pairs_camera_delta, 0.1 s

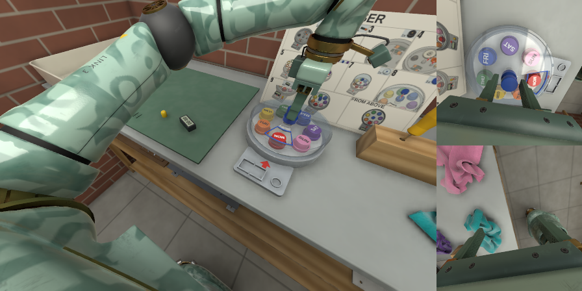R 544 221 -38, 0 64 77, -52 65 -55, 110. L 197 -91 370, -1 64 76, -57 63 -53, 44. Base. Head 32 50. Camera 332, 0 -64 -77

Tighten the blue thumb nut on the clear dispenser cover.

R: position x=+0 y=+0 z=+0 | L: position x=+0 y=-1 z=+0 rotation rx=+0.0 ry=-17.4 rz=-20.7 | base forward=+0 left=+0 turn_left=+0.0
